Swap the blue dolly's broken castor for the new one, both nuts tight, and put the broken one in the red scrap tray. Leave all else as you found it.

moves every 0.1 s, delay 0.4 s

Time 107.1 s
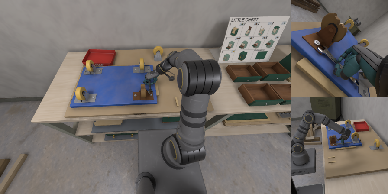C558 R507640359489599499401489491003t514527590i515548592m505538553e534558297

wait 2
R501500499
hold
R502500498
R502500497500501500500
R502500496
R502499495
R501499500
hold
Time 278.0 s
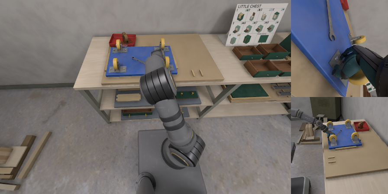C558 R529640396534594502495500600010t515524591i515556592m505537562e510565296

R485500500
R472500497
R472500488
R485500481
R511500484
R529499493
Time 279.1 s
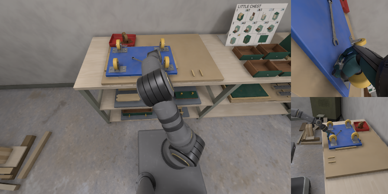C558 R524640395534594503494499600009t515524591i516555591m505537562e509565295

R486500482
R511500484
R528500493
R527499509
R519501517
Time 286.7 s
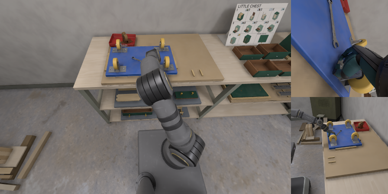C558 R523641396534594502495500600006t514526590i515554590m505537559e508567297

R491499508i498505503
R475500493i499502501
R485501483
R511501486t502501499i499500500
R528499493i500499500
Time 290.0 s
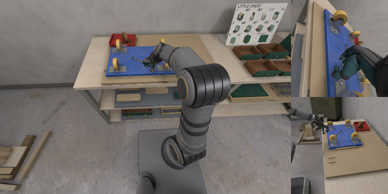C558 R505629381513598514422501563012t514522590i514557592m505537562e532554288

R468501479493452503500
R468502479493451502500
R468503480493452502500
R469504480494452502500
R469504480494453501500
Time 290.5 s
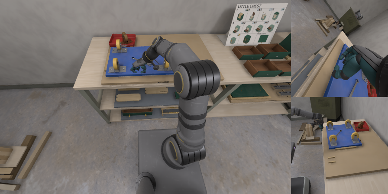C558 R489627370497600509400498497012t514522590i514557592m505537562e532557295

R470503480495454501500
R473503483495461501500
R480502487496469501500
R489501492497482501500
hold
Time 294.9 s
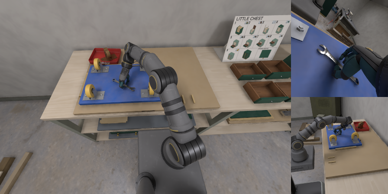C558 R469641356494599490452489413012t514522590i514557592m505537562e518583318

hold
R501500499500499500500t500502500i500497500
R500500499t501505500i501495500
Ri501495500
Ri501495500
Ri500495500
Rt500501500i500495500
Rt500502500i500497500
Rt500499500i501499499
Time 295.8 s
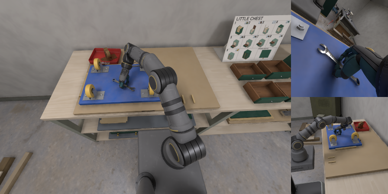C558 R468641356494599490452489413007t515525590i515553592m505537562e517583318

Rt500502499i501497498m500500498
Rt500502498m500500497
Rt500504498i500496498
Rm500500497
Ri500495498m500500497
Ri501495498
R501498500m500500497
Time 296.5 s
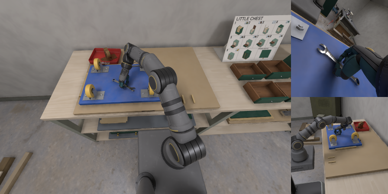C558 R468641356494599490452489413003t515527590i516549591m505537560e517583318

R502496500
R506491498
R511487496m500500498
R520486494500503500500
R527489492500507499500
R528494492500510499500m500501499
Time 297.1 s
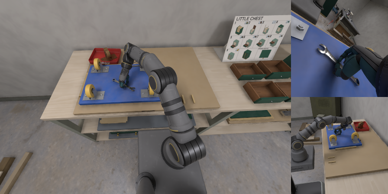C558 R468641356494599490452489413003t515527590i515548592m505537556e517583317

R524498492499510500500
R515499495
hold
R502499500500501500500
hold
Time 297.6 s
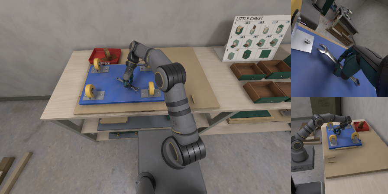C558 R476637354494599491447489416003t515527590i515548592m505537554e523574313

hold
R501500500
hold
hold
hold
R500501500500498500500
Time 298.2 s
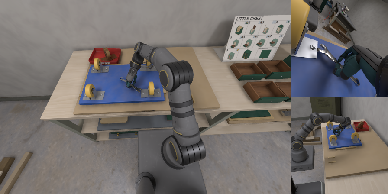C558 R480637352493599491442489420003t515527590i515548592m505538553e526570311

R500504500500496500500
R500507500500494500500
R501508500500494500500
R501507499
R501505499
R501503499
hold
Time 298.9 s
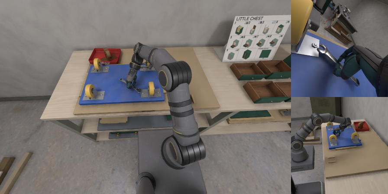C558 R480639352494599490446489417003t515527590i515548592m505538553e525572312

hold
hold
hold
R501498501501503500500
R501498500501505500500
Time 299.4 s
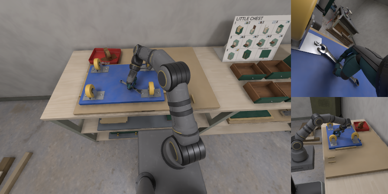C558 R480641352494599490448489416003t515527590i515548592m505538553e524573313

Rt501504499
R502500498
R501500499500501501500
R501500499
hold
hold
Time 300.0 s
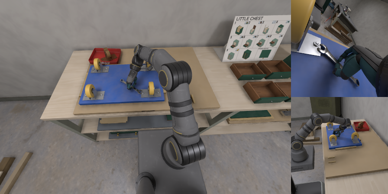C558 R480640352494599491444489418003t515527590i515548592m505538553e525572312

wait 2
R501499500499498499500
R502499500
hold
R503499500500499500500
R503499500
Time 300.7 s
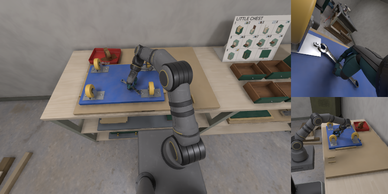C558 R480641352493599491444489418003t515527590i515548592m505538553e525571312

R504499499
R505500498
R506500498
R506499498
R506499498
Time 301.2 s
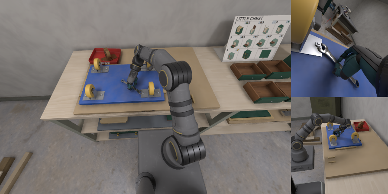C558 R481641352494599490445489417003t515527590i515548592m505538553e525572312

R506499497
R506500497
R505499498
R504499499
hold
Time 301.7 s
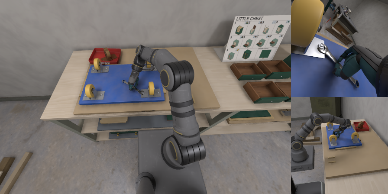C558 R483641351494599490445489417004t515526591i515548592m505538553e526571311

hold
hold
Rt501504498i500497499
Rt500501500i500499500
Rt500499500i500501500
Rt500498500
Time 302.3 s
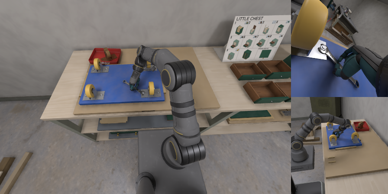C558 R484641350494599490445489417004t515526591i515548592m505538553e527570311

Rt500497500i500502500
Rt500497500i500503500
Ri499505500m500499504
Rt500500499m500499506
R500500501t500501500m500499506
R495500504501501499500m500500505
R489501508503502499500i500501500
R480501514504502498500m500500502
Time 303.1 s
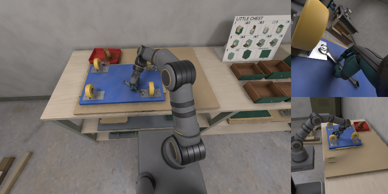C558 R484641350494599490445489417008t514523591i515552592m505537554e527569311

R474502518505501497500
R473501519m500500501
R478501516503501498500
R488500512502503499500
R498500509501506500500
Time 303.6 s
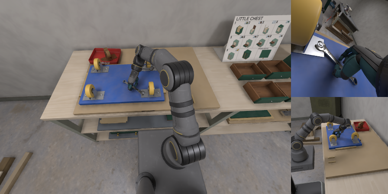C558 R482641352495600492444491418009t514524591i515555592m505536561e525571312

R506499510501510500500
R510499511500514501500
R511499512500516500500
R512500512500516500500
R513500512500516500500
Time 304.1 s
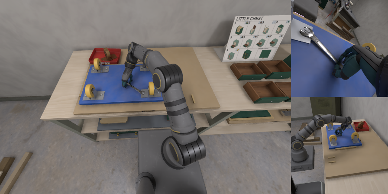C558 R473641359499600497441497419009t514524591i515555592m505536562e521578315

R514499512501515500500i500497499e506492496
R512500510500513500500
R511500508500510500500
R507500506500507500500i501495499
hold
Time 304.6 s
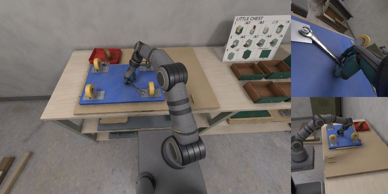C558 R477641363498600497427497432010t514524591i514557592m505536562e524575315

Ri501494498
R503501502i501493498
Ri501492497
hold
R504501502500501500500i501492497
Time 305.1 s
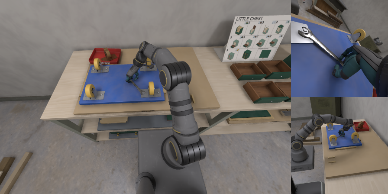C558 R480641366497600497416497445010t514524591i514558593m505536562e526573314

R505500503500502500500
R506500504500503500500i501492497
R506500504501503500500
R506500504501504500500
R506500503500504500500
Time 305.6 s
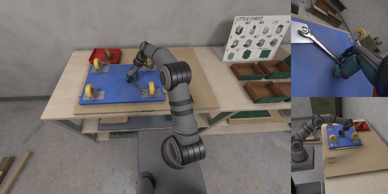C558 R480641366498600498416497446009t514524591i515556592m505536562e526573314

R507500504500504500500
R507500504500504500500
R507500504500504500500
R507500503500504500500
R507500503500504500500
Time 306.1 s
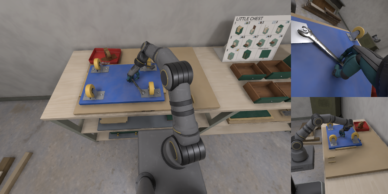C558 R482641367497600498413497450009t514524591i514555592m505536562e527572313

R507500504500504500500
R507500504500503500500
R507500504500503500500i501492497
R507500503500504500500
R507500503500504500500
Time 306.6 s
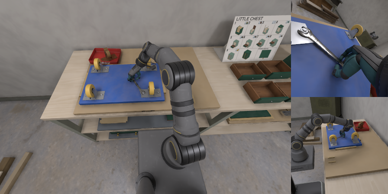C558 R483641368497600498411497455009t514524591i514555592m505536562e528571313

R508500503500504500500
R508500503500504500500
R508500503500504500500
R507500503500504500500
R507500503500504500500
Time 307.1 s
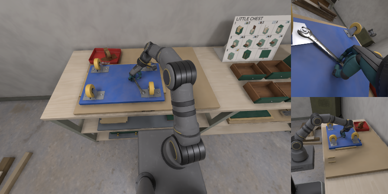C558 R485641369497600498408497460009t514524591i514555592m505536562e529570312

R508500503501504500500
R509500504501504500500i501492496
R501500501500500500500
hold
Ri502489495
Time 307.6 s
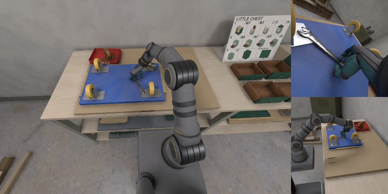C558 R486641369497600498406497465009t514524591i514555592m505536562e530569311

hold
hold
hold
R504499501
R505500502500498500500
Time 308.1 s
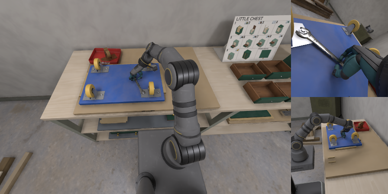C558 R486641369497600498406497467008t514524591i515555591m505536562e530569311

R506500502500496501500
R506501503
R507500503501499500500
R508500503501502500500
R509500504501503500500
R501500501500500500500
R500500501500500500500
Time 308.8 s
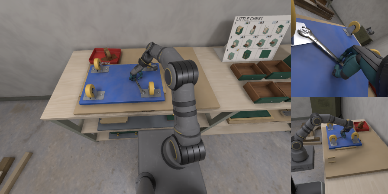C558 R486641369496600498407496463009t514524591i515555591m505536562e530570312

hold
hold
hold
Ri501492497
R504499501500501500500
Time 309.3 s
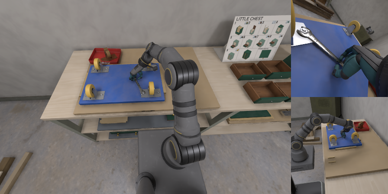C558 R486641369497600498407496465008t514524591i515554591m505536562e530569311

R504499498
R506500493500499501500i501493497
R507500486499495502500
R509499479499492503500
R509499475498491504500
R509499473498491504500i501494497
R508499476498492504500i500496498
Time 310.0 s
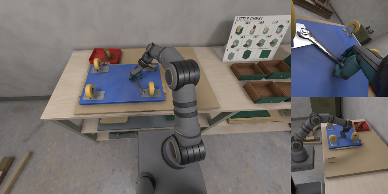C558 R486641368496600498406496466008t514524591i515554592m505536562e530568310

R507499481499493503500
R504500488499495502500i500499499
Ri499501500
R501500498i499502500
Ri499504502
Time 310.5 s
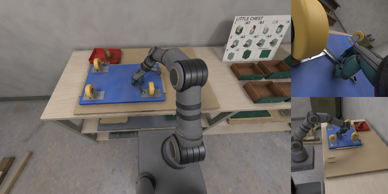C558 R488641358491600496411490455006t514524591i515550590m505536562e532564306

Ri499504502
Rt500502500i500500502
R500499500500499500500t500505500i500496501
R499499499499498500500
Rt500504500i501494500
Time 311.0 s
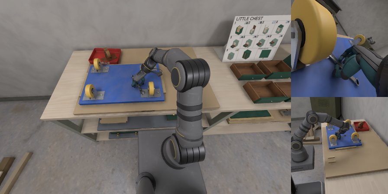C558 R489641356490599495413489452007t514524591i515552591m505536562e533564305

Rt500499499i500498499
Rt501501498i501497498m500500499
Rt501503497i501496497m500500497
Ri501497498
Rt500504499i500496499m500500497
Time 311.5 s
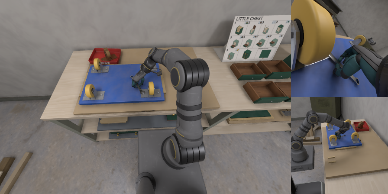C558 R489641355490599494414489450003t514527591i515550593m505536562e533564306

Ri500496498m500500497
Rt500504499
Ri501495498m500500497
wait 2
R499500501m500500498
R498500503
R495499506
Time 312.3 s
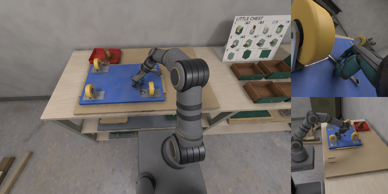C558 R489641355490599494414489450003t515527590i515549592m505537556e533564306

R493498508m500501499
R491496511500497500500
R490494514500494500500
R491492517501488500500
R496492518500483501500
R508493519500481501500
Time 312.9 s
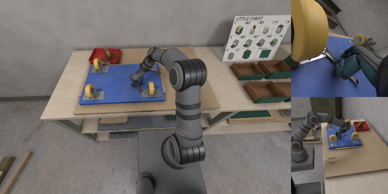C558 R487641357490599494414489450003t515527590i515549592m506537554e532565307

R521494517500482500500
R533496514
R540497509500496500500
R545499505500504500500
R545499502500509500500
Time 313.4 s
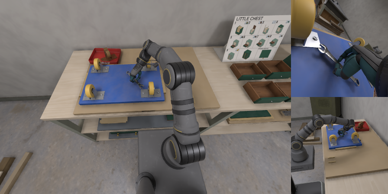C558 R485638364491599492424488436003t515527590i515548592m505538553e529574315

R541500499500515500500
R535499497500519500500
R527499495500522500500
R520499494500522500500
R514499492500522500500
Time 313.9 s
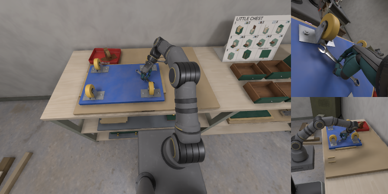C558 R503637368492599492426489433003t515527590i515548592m505538553e535575317

R510499490500522500500
R506498490500519500500
R503498491500515500500
hold
hold
